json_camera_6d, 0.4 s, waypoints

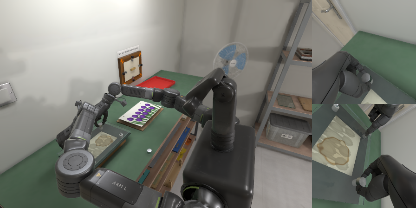R -313 112 949, -18 77 62, -67 36 -65, 9, tips 17 30 124, 15 63 125, 7 45 62, -10 43 56, -22 42 51. L -405 200 794, -13 76 64, 83 -26 49, 9, tips 14 -30 124, 15 -63 126, 7 -45 63, -10 -42 56, -22 -42 51. Base. Camera 652, 1 -87 -50
{"right": {"position": [-0.313, 0.112, 0.949], "rotation": [0.721, 0.531, -0.445, -0.668, 0.364, -0.649], "gripper": 0.009, "thumb": [0.017, 0.030, 0.124], "index": [0.015, 0.063, 0.125], "middle": [0.007, 0.045, 0.062], "ring": [-0.010, 0.043, 0.056], "little": [-0.022, 0.042, 0.051]}, "left": {"position": [-0.405, 0.200, 0.794], "rotation": [-0.538, -0.595, 0.598, 0.833, -0.265, 0.486], "gripper": 0.009, "thumb": [0.014, -0.030, 0.124], "index": [0.015, -0.063, 0.126], "middle": [0.007, -0.045, 0.063], "ring": [-0.010, -0.042, 0.056], "little": [-0.022, -0.042, 0.051]}, "base": [0.000, 0.000, 0.000]}

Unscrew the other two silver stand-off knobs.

{"right": {"position": [-0.312, 0.111, 0.949], "rotation": [0.891, 0.403, -0.207, -0.392, 0.455, -0.800], "gripper": 0.010, "thumb": [0.017, 0.029, 0.124], "index": [0.015, 0.065, 0.125], "middle": [0.007, 0.045, 0.062], "ring": [-0.011, 0.043, 0.055], "little": [-0.021, 0.041, 0.051]}, "left": {"position": [-0.405, 0.199, 0.794], "rotation": [-0.765, -0.507, 0.398, 0.614, -0.386, 0.689], "gripper": 0.010, "thumb": [0.014, -0.029, 0.124], "index": [0.015, -0.064, 0.126], "middle": [0.007, -0.045, 0.063], "ring": [-0.010, -0.042, 0.056], "little": [-0.022, -0.042, 0.051]}, "base": [0.000, 0.000, 0.000]}
